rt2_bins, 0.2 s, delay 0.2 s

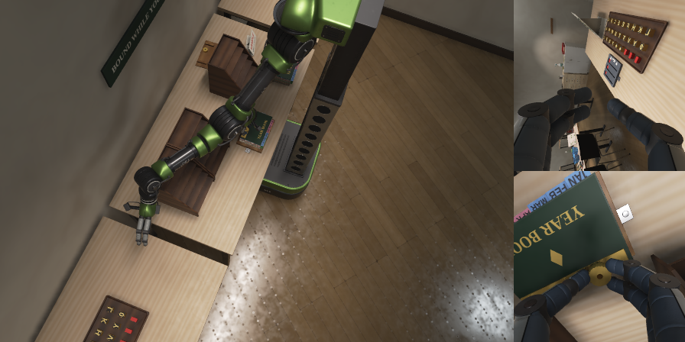R 189 261 86, 1 1 -100, 41 91 1, 16, tips 0 -18 145, 12 16 146, -12 15 146. L 359 924 300, -19 91 -37, 13 -35 -93, 18, tips 0 18 146, 12 -17 147, -12 -17 147. Base. Camera -12 1059 1723, 5 -35 -94, -94 -33 7

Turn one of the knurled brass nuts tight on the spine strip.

0 128 129 128 128 129 40 251 128 128 128 128 128 128 128 128 128 128 128 128 128 128 128 219 128 128 128 128 128 128 128 128 128 128 128 128
